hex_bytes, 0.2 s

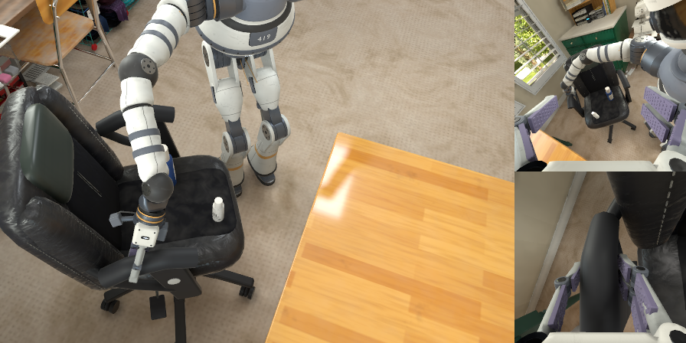R -259 1010 444, -29 84 -45, -12 44 89, 53. L 150 550 944, -86 46 -23, -6 35 93, 120. Camera 1687, 3 81 59, 100 -4 0

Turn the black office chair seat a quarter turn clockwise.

9AE87D86A7758C997EA2F800800800800800800000
